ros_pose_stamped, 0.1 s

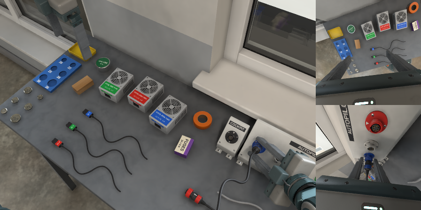R 672 -23 83, 39 78 -49, -70 -10 -71, 37. L 481 505 282, 0 0 -100, 0 -100 0, 128. Base. Camera 233 -140 858, 37 45 -81, 71 -70 -6
right_pose: {position: {x: 0.6720, y: -0.0227, z: 0.0826}, orientation: {x: -0.740, y: 0.445, z: 0.040, w: 0.503}}
right_gripper: {position: 0.0368}
left_pose: {position: {x: 0.4809, y: 0.5048, z: 0.2824}, orientation: {x: 1.000, y: 0.000, z: -0.001, w: 0.001}}
left_gripper: {position: 0.1280}
base: {forward: 0.0000, left: 0.0000, turn_left: 0.000}

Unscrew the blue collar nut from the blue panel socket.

right_pose: {position: {x: 0.6725, y: -0.0226, z: 0.0835}, orientation: {x: -0.809, y: 0.382, z: 0.035, w: 0.446}}
right_gripper: {position: 0.0047}
left_pose: {position: {x: 0.4811, y: 0.5050, z: 0.2823}, orientation: {x: 1.000, y: 0.000, z: -0.001, w: 0.000}}
base: {forward: -0.0001, left: 0.0002, turn_left: 0.000}
